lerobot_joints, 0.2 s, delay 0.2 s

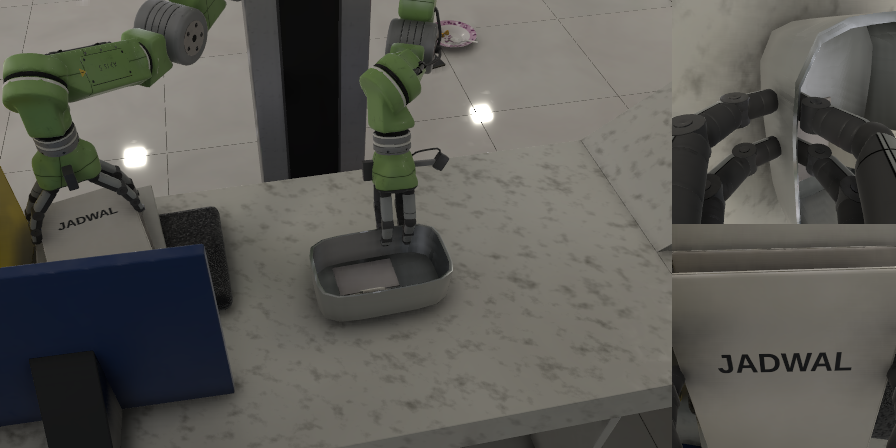R joints 35 -10 76 47 120 148 -19, 434 -449 871, 0 0 -100, -24 97 0, 126, tips 18 -80 143, 18 81 142, -18 81 142, -18 -80 142. L joints -24 -6 31 93 133 116 -21, 529 41 819, 42 -2 -91, 90 -7 42, 0, tips 18 5 146, 18 -11 144, -18 -8 145, -18 6 146. Torso joints 655. Camera 1248 -201 1663, -67 13 -73, 19 98 0
{"right_j1.pos": 35.4, "right_j2.pos": -10.5, "right_j3.pos": 76.0, "right_j4.pos": 47.1, "right_j5.pos": 120.2, "right_j6.pos": 147.6, "right_j7.pos": -19.4, "right_grip.pos": 100, "right_thumb_x.pos": 18.4, "right_thumb_y.pos": -79.8, "right_thumb_z.pos": 142.6, "right_index_x.pos": 18.4, "right_index_y.pos": 80.6, "right_index_z.pos": 142.0, "right_middle_x.pos": -18.4, "right_middle_y.pos": 80.8, "right_middle_z.pos": 142.1, "right_ring_x.pos": -18.4, "right_ring_y.pos": -80.0, "right_ring_z.pos": 142.5, "left_j1.pos": -23.8, "left_j2.pos": -5.6, "left_j3.pos": 30.6, "left_j4.pos": 92.9, "left_j5.pos": 132.6, "left_j6.pos": 115.7, "left_j7.pos": -21.4, "left_grip.pos": 0, "left_thumb_x.pos": 18.3, "left_thumb_y.pos": 5.4, "left_thumb_z.pos": 146.2, "left_index_x.pos": 18.4, "left_index_y.pos": -10.8, "left_index_z.pos": 144.5, "left_middle_x.pos": -18.4, "left_middle_y.pos": -7.9, "left_middle_z.pos": 144.6, "left_ring_x.pos": -18.4, "left_ring_y.pos": 6.5, "left_ring_z.pos": 145.9, "t1.pos": 655.2}

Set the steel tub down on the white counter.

{"right_j1.pos": 35.5, "right_j2.pos": -10.8, "right_j3.pos": 76.4, "right_j4.pos": 47.2, "right_j5.pos": 120.2, "right_j6.pos": 147.8, "right_j7.pos": -19.6, "right_grip.pos": 100, "right_thumb_x.pos": 18.4, "right_thumb_y.pos": -61.4, "right_thumb_z.pos": 148.4, "right_index_x.pos": 18.4, "right_index_y.pos": 52.7, "right_index_z.pos": 150.0, "right_middle_x.pos": -18.4, "right_middle_y.pos": 57.4, "right_middle_z.pos": 149.4, "right_ring_x.pos": -18.4, "right_ring_y.pos": -57.9, "right_ring_z.pos": 149.5, "left_j1.pos": -23.9, "left_j2.pos": -6.0, "left_j3.pos": 29.9, "left_j4.pos": 93.1, "left_j5.pos": 133.2, "left_j6.pos": 114.8, "left_j7.pos": -20.6, "left_grip.pos": 7, "left_thumb_x.pos": 18.2, "left_thumb_y.pos": 10.8, "left_thumb_z.pos": 145.5, "left_index_x.pos": 18.4, "left_index_y.pos": -16.8, "left_index_z.pos": 144.7, "left_middle_x.pos": -18.4, "left_middle_y.pos": -13.9, "left_middle_z.pos": 145.5, "left_ring_x.pos": -18.4, "left_ring_y.pos": 11.0, "left_ring_z.pos": 145.8, "t1.pos": 655.0}
